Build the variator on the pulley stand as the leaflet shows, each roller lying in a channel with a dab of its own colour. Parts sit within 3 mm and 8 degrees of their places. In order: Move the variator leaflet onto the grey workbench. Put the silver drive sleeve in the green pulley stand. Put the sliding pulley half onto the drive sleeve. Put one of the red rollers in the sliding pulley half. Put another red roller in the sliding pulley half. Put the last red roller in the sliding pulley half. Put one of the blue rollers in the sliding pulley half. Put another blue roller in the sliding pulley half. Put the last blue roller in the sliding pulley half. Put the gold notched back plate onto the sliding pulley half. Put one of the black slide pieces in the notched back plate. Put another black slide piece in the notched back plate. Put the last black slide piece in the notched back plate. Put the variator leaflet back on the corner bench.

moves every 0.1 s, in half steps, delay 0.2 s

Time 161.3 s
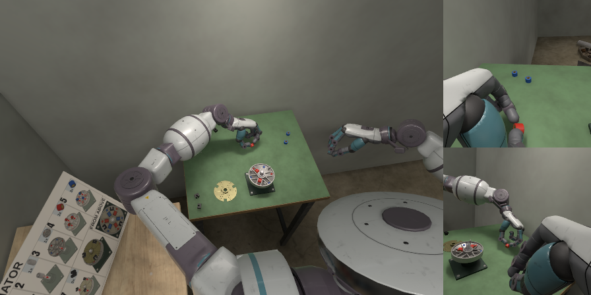C554 R610711395452586485430472566000t520551652i530565655m506564654e735689308 L535750430530589466422502438003t524460633i527427636m509445584e436688342

L501512476481492492500
L501516478483494492500
L502514482485494493500
L501518488489494495500
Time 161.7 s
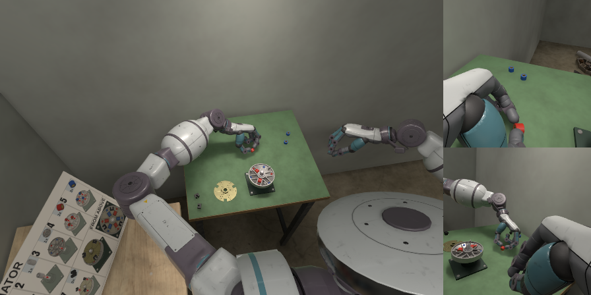C554 R610711395452586485430472566000t520551652i530565655m506564654e735689308 L535752424537582456426498433003t524460633i527428636m509445583e434691339

L500518490491496496500
L499516494
L500512498
hold
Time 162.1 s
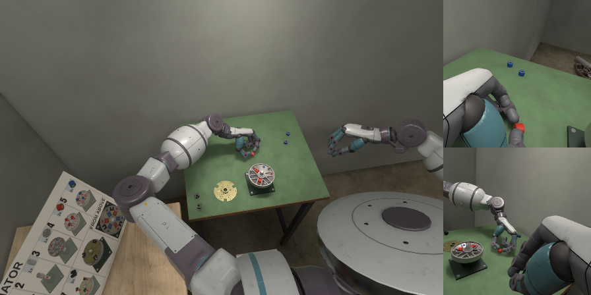C554 R610711395452586485430472566000t520551652i530565655m506564654e735689308 L536755421542577451428495431003t524460633i527428636m509445583e434694338

L500504500
hold
hold
hold
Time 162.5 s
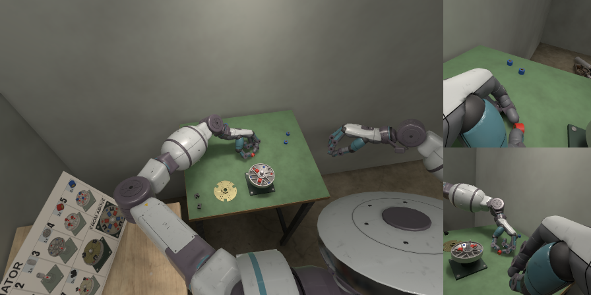C554 R610711395452586485430472566000t520551652i530565655m506564654e735689308 L536757421542576451428495431003t524460633i527428636m509445583e434696337

Lt501498499i500502499
Lt499500500i500501500
Lt500501500i500499500
hold
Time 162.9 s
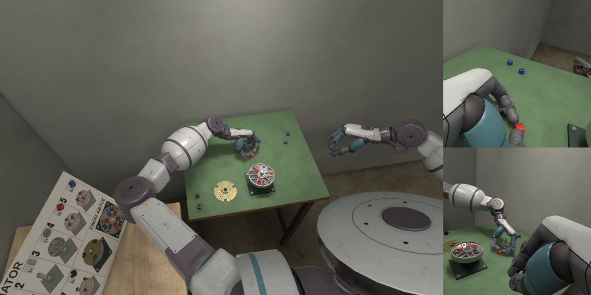C554 R610711395452586485430472566000t520551652i530565655m506564654e735689308 L536757421542577451428495431003t525460633i527428636m509445583e434696337

Lt500502500i500498500
Lt500503500i499495500m500500503
Lt500506500i499492500m500500506
Lt500504500i499494499m500500507
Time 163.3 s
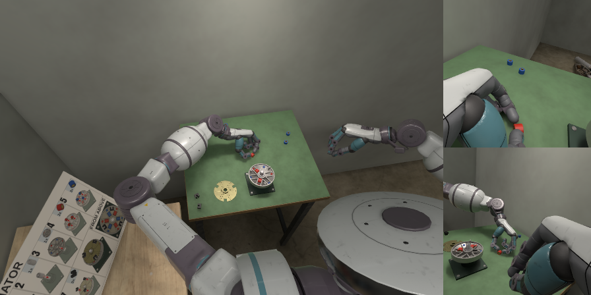C554 R610711395452586485430472566000t520551652i530565655m506564654e735689308 L536757421542577451428495431005t524461633i527426636m509445583e434696337

Lt500501500m500500506
Lm500500504
L500498500m500500503
hold
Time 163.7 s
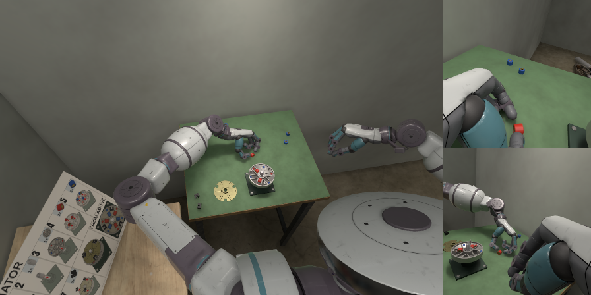C554 R610711395452586485430472566000t520551652i530565655m506564654e735689308 L536757421542577451428495431012t524465633i526420635m509446591e434696337

L500496500
L500494500
L502488500502504500500
L502484500508512502500e504486509
